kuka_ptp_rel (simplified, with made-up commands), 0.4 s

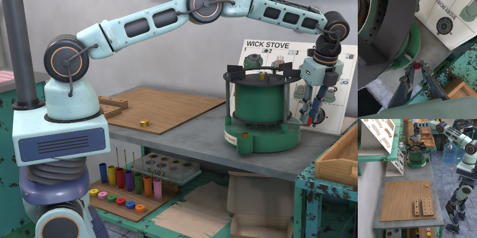R joints 6 68 -10 40 26 79 -114, 701 -29 963, -4 30 -95, 99 12 0, 20. Torso joints 426. Base. Camera -42 -1182 1408, 27 91 -31, 95 -30 -5

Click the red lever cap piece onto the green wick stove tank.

PTP_REL {A1 0.02, A2 0.14, A3 0.01, A4 -0.24, A5 -0.01, A6 0.11, A7 0.05}
GRIP(35.2)
